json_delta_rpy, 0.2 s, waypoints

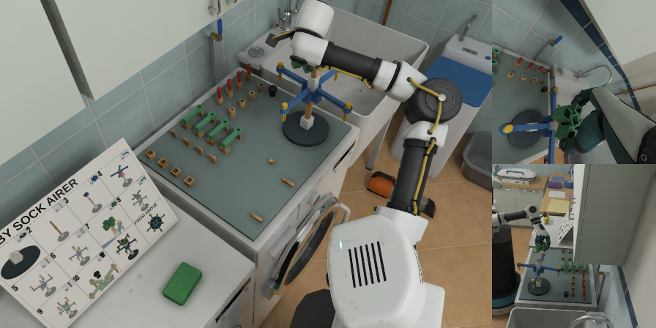R 381 -643 1193, -20 -19 -96, 61 -79 3, 70, tips 15 3 124, 24 88 125, 6 88 125, -10 42 56, -22 42 51. Base. Camera 166 278 1901, 24 -57 -79, -92 -39 0

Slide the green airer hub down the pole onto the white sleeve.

{"arm": {"position": {"x": -24.1, "y": -46.0, "z": -14.3}, "rotation": {"roll": 2.0, "pitch": -0.2, "yaw": -11.6}, "grip": 0.57, "thumb": {"thumb_x": 0.0, "thumb_y": 12.5, "thumb_z": 0.1}, "index": {"index_x": -0.8, "index_y": -6.8, "index_z": 0.0}, "middle": {"middle_x": 0.0, "middle_y": -6.3, "middle_z": -0.4}, "ring": {"ring_x": 0.5, "ring_y": -1.3, "ring_z": 1.0}, "little": {"little_x": 0.3, "little_y": 0.0, "little_z": -0.1}}, "base": {"forward": -0.1, "left": -0.5, "turn_left": 0.1}}
